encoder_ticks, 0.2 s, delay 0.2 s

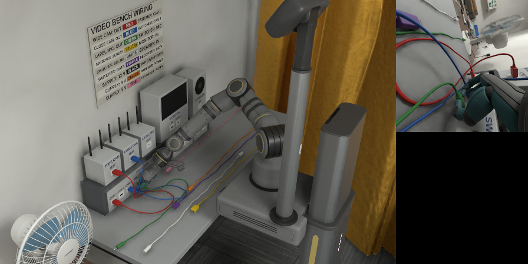R joints 41 72 56 106 -40 6 -79, 517 160 31, 46 6 -89, 2 100 8, 2, tips 16 28 91, 17 48 92, 5 37 53. Torso joints 591. Base. Camera -455 1284 1174, 46 -72 -52, -84 -54 0
2518,2862,2681,3254,1587,2113,1155,2,16,28,91,17,48,92,5,37,53,591,0,0,2048

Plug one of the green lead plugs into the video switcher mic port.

2521,2847,2674,3277,1589,2097,1161,0,16,41,84,18,36,84,5,37,53,590,0,0,2048
